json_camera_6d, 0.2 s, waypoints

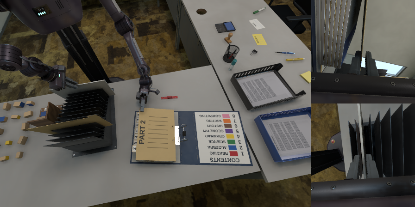R -433 -99 792, 33 24 91, 18 93 -31, 13. L -80 42 879, -6 89 -46, 12 -45 -88, 9. Base. Camera 1616, -5 -45 -89
{"right": {"position": [-0.433, -0.099, 0.792], "rotation": [0.926, -0.268, -0.267, 0.182, 0.934, -0.307], "gripper": 0.013}, "left": {"position": [-0.080, 0.042, 0.879], "rotation": [0.991, 0.108, 0.074, 0.115, -0.451, -0.885], "gripper": 0.009}, "base": [0.000, 0.000, 0.000]}

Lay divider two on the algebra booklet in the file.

{"right": {"position": [-0.433, -0.094, 0.808], "rotation": [0.925, -0.268, -0.268, 0.182, 0.934, -0.307], "gripper": 0.013}, "left": {"position": [-0.080, 0.041, 0.879], "rotation": [0.992, 0.107, 0.072, 0.114, -0.454, -0.884], "gripper": 0.029}, "base": [0.000, 0.000, 0.000]}
